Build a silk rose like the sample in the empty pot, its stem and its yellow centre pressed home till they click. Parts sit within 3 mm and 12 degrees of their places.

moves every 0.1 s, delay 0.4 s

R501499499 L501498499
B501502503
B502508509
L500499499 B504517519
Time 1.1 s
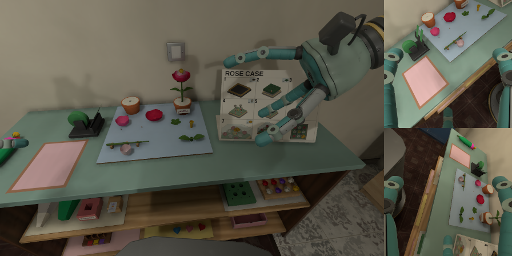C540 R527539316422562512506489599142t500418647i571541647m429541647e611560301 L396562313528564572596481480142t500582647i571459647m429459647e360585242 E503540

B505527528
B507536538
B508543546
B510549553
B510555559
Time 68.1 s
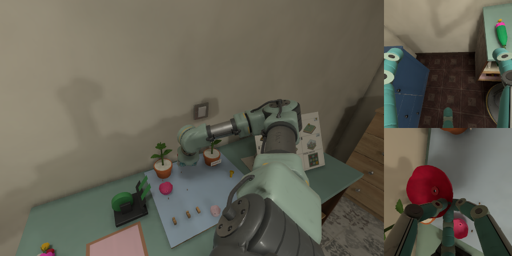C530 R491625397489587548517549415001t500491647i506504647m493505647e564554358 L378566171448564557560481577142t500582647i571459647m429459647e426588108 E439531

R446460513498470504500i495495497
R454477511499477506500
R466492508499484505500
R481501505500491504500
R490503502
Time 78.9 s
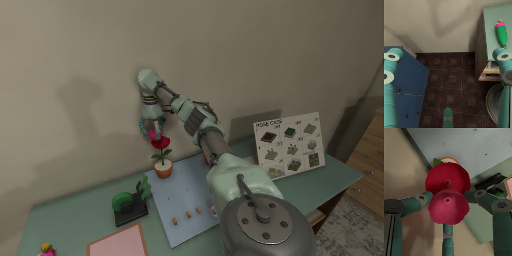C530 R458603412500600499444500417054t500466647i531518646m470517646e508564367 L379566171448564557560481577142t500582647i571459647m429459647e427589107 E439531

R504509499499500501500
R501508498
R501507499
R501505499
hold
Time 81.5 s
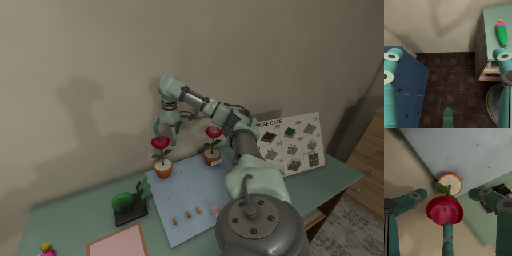C530 R478605405492598519439510422073t500455647i539522646m461522646e544565365 L379566171448564557560481577142t500582647i571459647m429459647e427589107 E439531

R551538445508505501500e536459474
R550541444497504498500
R549543444487503496500
R547544444477502494500
R545545444471501494500
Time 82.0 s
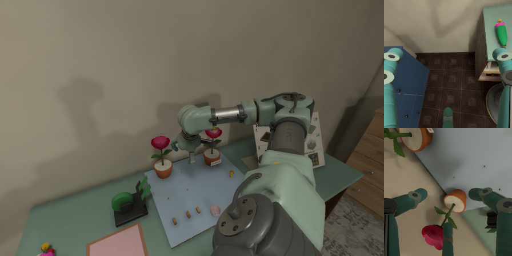C530 R498617390491588547432529433073t500455647i539522646m461522646e570546354 L378566171448564557560481577142t500582647i571459647m429459647e426588108 E439531

R540546445468501495500
R534545450470501497500
R524540460477500498500
R516531472484500499500
R508519484
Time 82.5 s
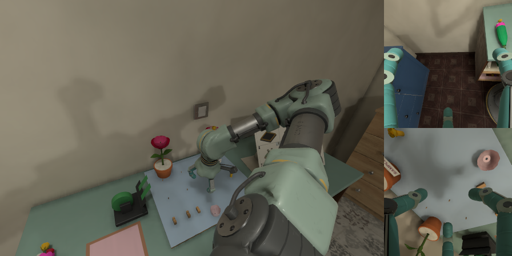C530 R516634368498598522431515429073t500455647i539522646m461522646e575538349 L378565172448564557560481577142t500582647i571459647m429459647e426588108 E439531

R504509492
hold
hold
hold
hold
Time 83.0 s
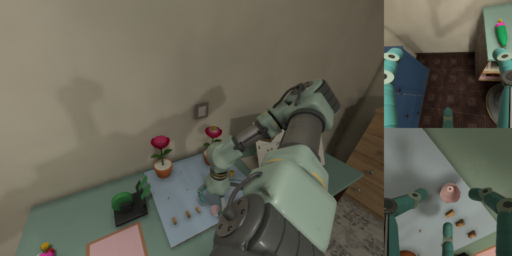C530 R522646356500600500431500427073t500455647i539522646m461522646e574540350 L378565171448564557560481577142t500582647i571459647m429459647e426588108 E439531

R501509500t500505500i496498500m504498500
R500519501
R501526501t500505500i496498500m504498500
R500525501t500505500i496498500m504498500
R501517500t500505500i496498500m504498500
Ri496498500m504498500
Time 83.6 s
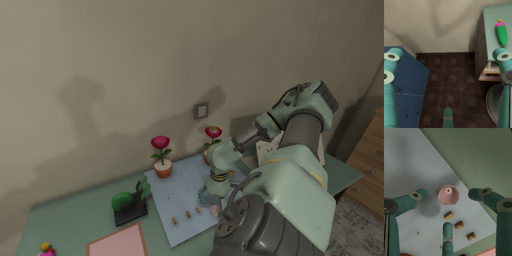C530 R522649356500600500431500427067t500459647i537521646m463521646e573541351 L378565172448564557560481577142t500582647i571459647m429459647e426588108 E439531

Rt500504499i495497499m505497499
Rt500512497i486492496m515492496
Rt500503499i496498499m504498499
Rt500497501i502501501m498502501
Rm493504502
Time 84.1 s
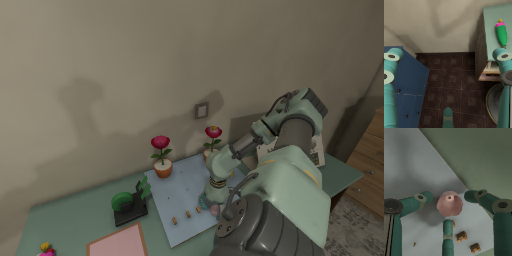C530 R522655356500600500431500427055t500465646i531518646m469518646e571546353 L378565171448564557560481577142t500582647i571459647m429459647e426588108 E439531

hold
Ri502501501
Rt500505500i496498500m503498500
Rt500505500i496498500
Rt500505500i496497500
